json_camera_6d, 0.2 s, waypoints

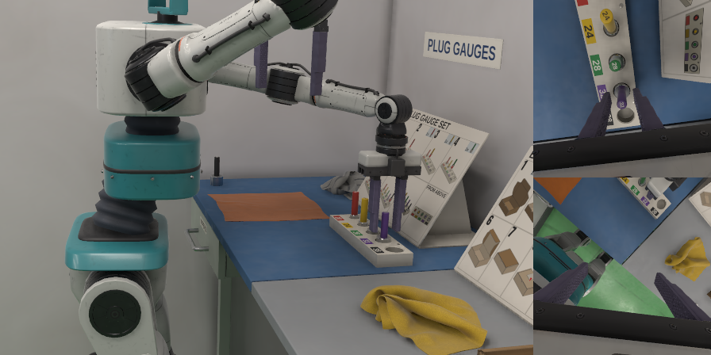R 41 -179 1430, -4 97 23, 75 18 -64, 128. L 261 106 1623, -4 97 23, 97 -2 24, 42. Base. Camera 1350, 3 -97 -23
{"right": {"position": [0.041, -0.179, 1.430], "rotation": [0.664, -0.151, 0.732, 0.747, 0.180, -0.640], "gripper": 0.128}, "left": {"position": [0.261, 0.106, 1.623], "rotation": [-0.243, -0.231, 0.942, 0.969, -0.023, 0.244], "gripper": 0.042}, "base": [0.000, 0.000, 0.000]}

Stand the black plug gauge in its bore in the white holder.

{"right": {"position": [0.041, -0.179, 1.430], "rotation": [0.664, -0.151, 0.732, 0.747, 0.180, -0.640], "gripper": 0.128}, "left": {"position": [0.263, 0.076, 1.615], "rotation": [-0.243, -0.230, 0.942, 0.969, -0.023, 0.245], "gripper": 0.042}, "base": [0.000, 0.000, 0.000]}
